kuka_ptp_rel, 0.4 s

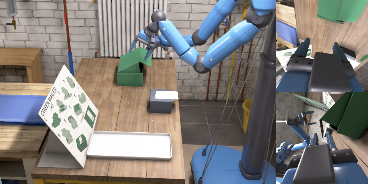R joints 36 23 57 94 -109 -34, 540 -291 125, 31 94 13, 46 -3 -89, 30. L joints -25 33 104 -10 -112 -75, 607 11 229, 45 -3 -89, -89 6 -45, 81. Torso joints 721. Base. Camera 644 1732 1008, -2 -86 -51, -100 2 0

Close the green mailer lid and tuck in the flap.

R: PTP_REL {A1 -2.89, A2 -3.18, A3 5.31, A4 0.63, A5 2.96, A6 2.19}
R: GRIP(0.0)
L: PTP_REL {A1 0.04, A2 -0.10, A3 0.28, A4 0.03, A5 -0.12, A6 -0.04}
